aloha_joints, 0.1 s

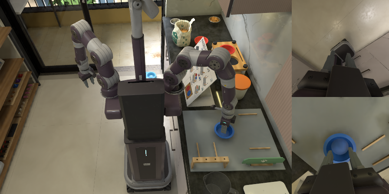R joints 125 24 33 106 1 11 -6, -146 -480 75, -6 -9 -99, -87 50 1, 50. L joints 45 4 41 119 1 15 -6, 241 366 110, 0 0 -100, 64 -77 0, 36. Torso joints 767. Base. Camera -868 -26 1260, 64 0 -77, -4 -100 -4
[0.777, 0.069, 0.721, 2.084, 0.014, 0.265, -0.098, 0.39, 2.188, 0.411, 0.573, 1.847, 0.010, 0.196, -0.106, 0.54, 0.767, 0.000, 0.000, 0.000]

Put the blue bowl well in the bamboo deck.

[0.778, 0.069, 0.721, 2.084, 0.013, 0.265, -0.098, 0.39, 2.185, 0.464, 0.599, 1.816, 0.058, 0.143, -0.150, 0.54, 0.767, 0.000, 0.000, 0.000]
